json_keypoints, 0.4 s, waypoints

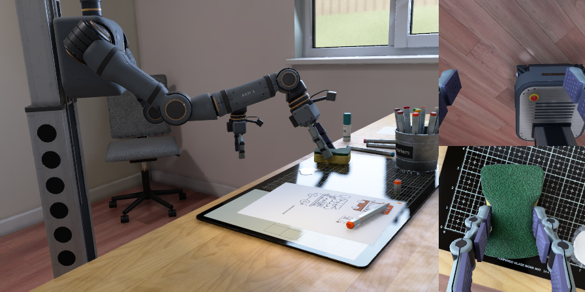R 719 -302 789, 44 -25 -86, -50 -87 0, 44. L 531 217 650, 0 0 -100, 0 -100 0, 106. Camera 327 -1429 1109, 7 97 -24, 99 -9 -6
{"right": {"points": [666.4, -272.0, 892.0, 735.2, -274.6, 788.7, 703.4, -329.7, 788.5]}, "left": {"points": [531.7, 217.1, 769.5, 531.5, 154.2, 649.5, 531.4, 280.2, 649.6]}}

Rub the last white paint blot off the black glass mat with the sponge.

{"right": {"points": [663.3, -262.5, 900.1, 731.5, -265.7, 796.6, 700.3, -319.7, 796.5]}, "left": {"points": [532.0, 216.8, 769.4, 531.8, 153.9, 649.4, 531.7, 279.9, 649.5]}}
